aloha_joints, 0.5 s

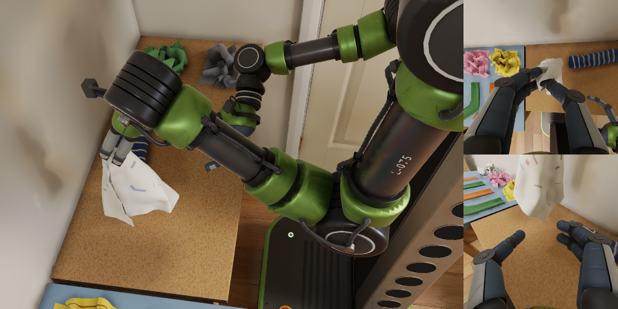R joints -4 -21 92 70 -78 -8, 391 -11 886, 65 66 -37, 74 -65 16, 50, tips 0 -34 146, 12 33 147, -12 33 147. L joints -8 -2 131 30 -100 94, 495 133 1087, 48 11 -87, -8 -98 -17, 0, tips 0 4 146, 12 -6 147, -12 -6 148. Torso joints 744. Base. Camera 223 535 1697, 10 -56 -82, -99 -14 -3
[-0.139, -0.035, 2.280, 0.528, -1.753, 1.645, 0.00, 0.000, 0.004, 0.146, 0.012, -0.006, 0.147, -0.012, -0.006, 0.148, -0.073, -0.359, 1.614, 1.221, -1.365, -0.136, 0.39, 0.000, -0.034, 0.146, 0.012, 0.033, 0.147, -0.012, 0.033, 0.147, 0.744, 0.000, 0.000, 0.000]

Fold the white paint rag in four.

[-0.207, 0.036, 2.232, 0.370, -1.692, 2.062, 0.00, 0.000, -0.019, 0.132, 0.012, 0.012, 0.138, -0.012, 0.015, 0.137, -0.102, -0.384, 1.610, 1.288, -1.293, -0.117, 0.39, 0.000, -0.034, 0.146, 0.012, 0.033, 0.147, -0.012, 0.033, 0.146, 0.744, 0.000, 0.000, 0.000]
